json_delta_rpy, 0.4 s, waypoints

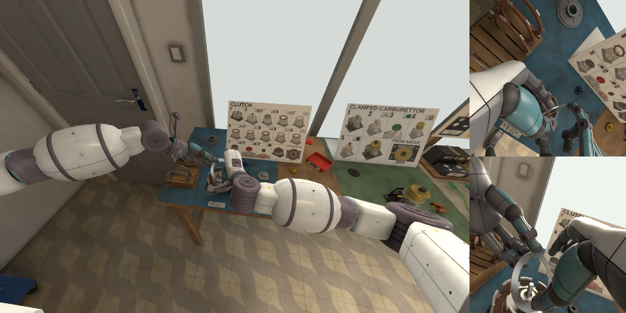R 629 101 129, 48 33 -81, 86 1 51, 59, tips 21 1 153, 21 107 155, 9 54 92. L 628 151 152, 1 -91 -41, -44 -37 82, 17, tips 21 -39 153, 30 -76 155, 5 -77 155. Base. Head 6 46. Camera 184 9 647, 69 8 -72, 11 -99 0

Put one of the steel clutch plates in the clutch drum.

{"right": {"position": {"x": -6.5, "y": -0.4, "z": 7.4}, "rotation": {"roll": -2.4, "pitch": 3.5, "yaw": -1.1}, "grip": 0.59, "thumb": {"thumb_x": -0.1, "thumb_y": -5.9, "thumb_z": 0.1}, "index": {"index_x": -0.2, "index_y": 14.3, "index_z": -0.4}, "middle": {"middle_x": 0.0, "middle_y": 0.2, "middle_z": 0.6}}, "left": {"position": {"x": -0.4, "y": 4.0, "z": 1.9}, "thumb": {"thumb_x": 0.0, "thumb_y": 0.3, "thumb_z": 0.6}, "index": {"index_x": 0.0, "index_y": -0.4, "index_z": 0.3}, "middle": {"middle_x": -0.1, "middle_y": 0.1, "middle_z": 0.0}}, "base": {"forward": 0.0, "left": -0.2, "turn_left": 0.0}, "head": {"pan": -0.1, "tilt": 0.0}}
